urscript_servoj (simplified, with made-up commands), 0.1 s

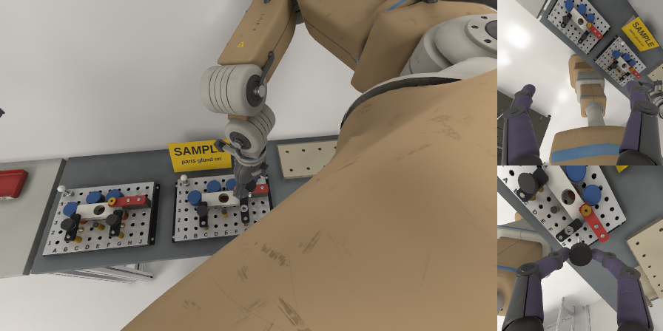R joints 87 33 -118 137 -72 -23 -86, 220 -241 185, 0 -1 -100, 14 -99 1, 26, tips 0 -21 146, 0 21 146. L joints 147 -10 -135 74 -52 68 -97, 403 78 527, 0 0 -100, 0 -100 0, 126, tips 0 75 146, 0 -74 147. Torso joints 669. Base. Head -49 60. Camera 60 -51 721, 33 -37 -87, -75 -66 0
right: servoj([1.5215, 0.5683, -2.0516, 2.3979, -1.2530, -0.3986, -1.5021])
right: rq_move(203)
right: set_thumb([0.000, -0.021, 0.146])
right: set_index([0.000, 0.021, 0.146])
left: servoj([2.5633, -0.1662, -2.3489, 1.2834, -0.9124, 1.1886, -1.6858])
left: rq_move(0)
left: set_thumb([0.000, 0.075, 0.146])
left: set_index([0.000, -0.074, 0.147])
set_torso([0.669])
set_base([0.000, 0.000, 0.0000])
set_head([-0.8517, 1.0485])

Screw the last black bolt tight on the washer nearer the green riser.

right: servoj([1.4873, 0.4602, -2.0569, 2.3447, -1.2424, -0.4164, -1.5844])
right: rq_move(233)
right: set_thumb([0.000, -0.009, 0.141])
right: set_index([0.000, 0.003, 0.140])
left: servoj([2.5643, -0.1685, -2.3483, 1.2808, -0.9126, 1.1911, -1.6850])
set_base([0.000, 0.000, 0.0001])
